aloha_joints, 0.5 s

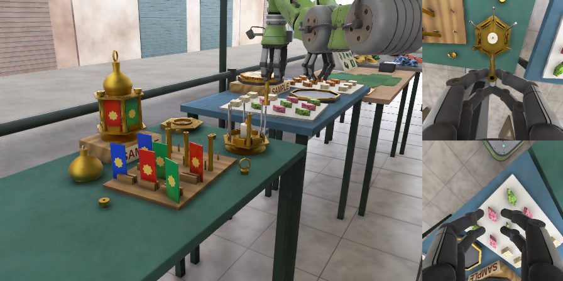R joints 40 -19 80 52 119 149 27, 392 -461 202, 0 0 -100, 61 79 0, 28, tips 19 -22 146, 18 22 146, -18 22 146, -18 -22 146. L joints -42 -5 79 43 111 158 -110, 411 -103 248, 0 0 -100, 12 -99 0, 7, tips 18 10 146, 18 -13 146, -18 -4 146, -18 5 146. Torso joints 791. Base. Camera -38 878 422, 54 -77 -34, -82 -57 0
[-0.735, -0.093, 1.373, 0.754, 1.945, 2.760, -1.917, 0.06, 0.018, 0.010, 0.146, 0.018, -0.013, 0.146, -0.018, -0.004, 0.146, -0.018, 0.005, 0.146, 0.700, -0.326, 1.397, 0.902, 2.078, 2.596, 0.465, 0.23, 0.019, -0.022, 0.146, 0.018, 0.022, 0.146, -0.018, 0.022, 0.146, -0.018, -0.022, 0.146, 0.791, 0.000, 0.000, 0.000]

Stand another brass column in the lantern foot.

[-0.734, -0.098, 1.327, 0.796, 1.969, 2.733, -1.892, 0.00, 0.018, -0.012, 0.133, 0.018, 0.020, 0.126, -0.018, 0.029, 0.123, -0.018, -0.029, 0.123, 0.700, -0.327, 1.397, 0.902, 2.078, 2.596, 0.465, 0.23, 0.018, -0.023, 0.146, 0.018, 0.023, 0.146, -0.018, 0.023, 0.146, -0.018, -0.022, 0.146, 0.791, 0.000, 0.000, 0.000]
